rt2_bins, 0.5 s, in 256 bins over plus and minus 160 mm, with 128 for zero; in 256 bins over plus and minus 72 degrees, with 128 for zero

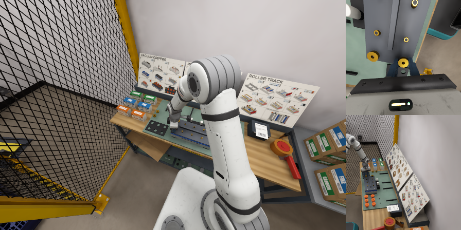R 372 369 880, 0 0 -100, -92 -39 0, 27. Base. Camera -9 185 1573, 55 28 -79, 46 -89 0

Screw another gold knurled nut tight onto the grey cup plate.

0 128 128 128 127 128 22 255 128 128 128
